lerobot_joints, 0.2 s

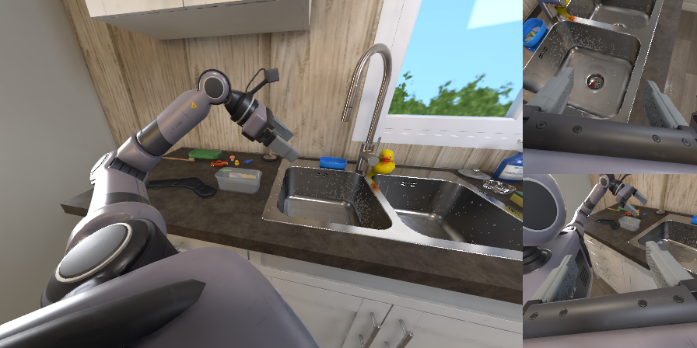R joints 72 39 -15 117 -52 73 -8, 293 -106 1223, -11 98 -18, 99 12 2, 94. L joints 104 98 -63 119 -72 74 -12, 387 400 1110, 73 -31 -61, -52 -83 -20, 94. Torso joints 278. Camera 106 78 1234, 47 76 -44, 85 -52 0
{"right_j1.pos": 71.9, "right_j2.pos": 38.8, "right_j3.pos": -14.9, "right_j4.pos": 117.1, "right_j5.pos": -52.5, "right_j6.pos": 73.5, "right_j7.pos": -8.2, "right_grip.pos": 100, "left_j1.pos": 103.8, "left_j2.pos": 98.5, "left_j3.pos": -62.7, "left_j4.pos": 118.6, "left_j5.pos": -72.5, "left_j6.pos": 73.9, "left_j7.pos": -11.6, "left_grip.pos": 100, "t1.pos": 278.4}

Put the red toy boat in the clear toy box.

{"right_j1.pos": 71.8, "right_j2.pos": 38.7, "right_j3.pos": -14.9, "right_j4.pos": 117.0, "right_j5.pos": -52.4, "right_j6.pos": 73.5, "right_j7.pos": -8.3, "right_grip.pos": 100, "left_j1.pos": 98.0, "left_j2.pos": 88.2, "left_j3.pos": -67.5, "left_j4.pos": 114.4, "left_j5.pos": -87.8, "left_j6.pos": 74.6, "left_j7.pos": -6.3, "left_grip.pos": 100, "t1.pos": 278.5}
